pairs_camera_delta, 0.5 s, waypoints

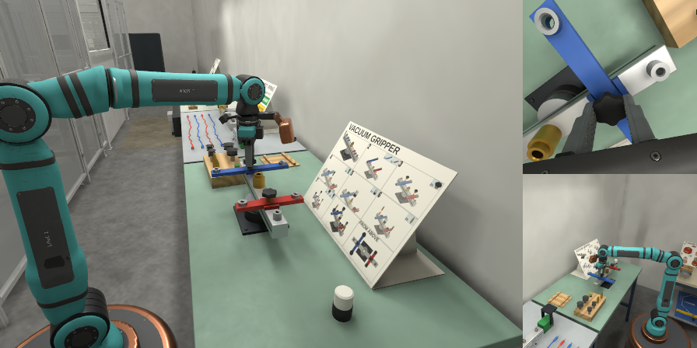R -37 -44 988, 2 91 41, 12 -41 90, 34. Camera 513, -2 -91 -41

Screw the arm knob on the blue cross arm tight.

position x=+1 y=+0 z=-1 rotation rx=+1.2 ry=+60.2 rz=+27.1 grip=-10
